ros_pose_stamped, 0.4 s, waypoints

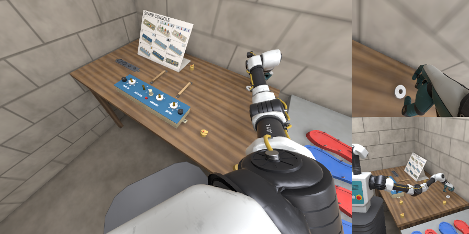R 431 -771 62, 0 0 -100, 27 -96 0, 30, tips 16 16 107, 16 78 107, 6 44 74, -10 40 66, -22 39 60. Base. Head -25 52. Camera 97 -38 554, 49 -26 -83, -42 -91 3
pose: {position: {x: 0.4305, y: -0.7714, z: 0.0620}, orientation: {x: -0.991, y: -0.135, z: 0.001, w: 0.001}}
gripper: {position: 0.0303}
thumb: {thumb_x: 0.0156, thumb_y: 0.0156, thumb_z: 0.1070}
index: {index_x: 0.0161, index_y: 0.0779, index_z: 0.1074}
middle: {middle_x: 0.0059, middle_y: 0.0439, middle_z: 0.0743}
ring: {ring_x: -0.0096, ring_y: 0.0404, ring_z: 0.0658}
little: {little_x: -0.0216, little_y: 0.0392, little_z: 0.0595}
base: {forward: 0.0000, left: 0.0000, turn_left: 0.000}
head: {pan: -0.438, tilt: 0.909}

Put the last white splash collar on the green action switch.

pose: {position: {x: 0.4312, y: -0.7709, z: -0.0041}, orientation: {x: -0.991, y: -0.135, z: 0.000, w: -0.004}}
gripper: {position: 0.0302}
thumb: {thumb_x: 0.0156, thumb_y: 0.0153, thumb_z: 0.1068}
index: {index_x: 0.0161, index_y: 0.0780, index_z: 0.1074}
middle: {middle_x: 0.0059, middle_y: 0.0440, middle_z: 0.0744}
ring: {ring_x: -0.0096, ring_y: 0.0403, ring_z: 0.0658}
little: {little_x: -0.0213, little_y: 0.0393, little_z: 0.0589}
head: {pan: -0.435, tilt: 0.908}
